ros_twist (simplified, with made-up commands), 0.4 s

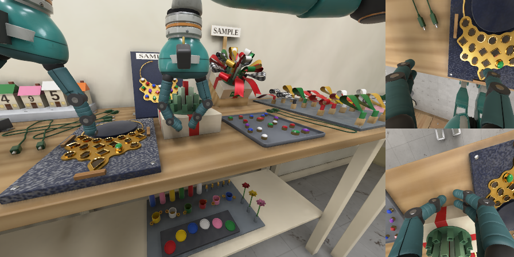R 458 -86 912, 1 1 -100, 18 98 1, 13, tips 0 -15 146, 12 14 146, -12 15 147. L 447 154 941, 0 26 -97, 2 -97 -26, 126, tips 0 75 145, 12 -74 147, -12 -74 147. Base. Head -16 23. Camera 193 -26 1009, 89 -26 -38, -28 -96 0

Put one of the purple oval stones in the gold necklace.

right_twist: {linear: {x: 0.011, y: -0.232, z: 0.013}, angular: {x: 0.00, y: 0.00, z: -0.40}}
right_gripper: {position: 0.013}
right_thumb: {thumb_x: 0.000, thumb_y: 0.000, thumb_z: 0.000}
right_index: {index_x: 0.000, index_y: 0.000, index_z: 0.000}
right_middle: {middle_x: 0.000, middle_y: 0.000, middle_z: 0.000}
left_twist: {linear: {x: 0.001, y: -0.076, z: -0.031}, angular: {x: -0.01, y: 0.00, z: 0.00}}
left_gripper: {position: 0.126}
left_thumb: {thumb_x: 0.000, thumb_y: 0.000, thumb_z: 0.000}
left_index: {index_x: 0.000, index_y: 0.000, index_z: 0.000}
left_middle: {middle_x: 0.000, middle_y: 0.000, middle_z: 0.000}
cmd_vel: {linear: {x: 0.000, y: 0.000}, angular: {z: 0.000}}
head: {pan: 0.00, tilt: 0.00}
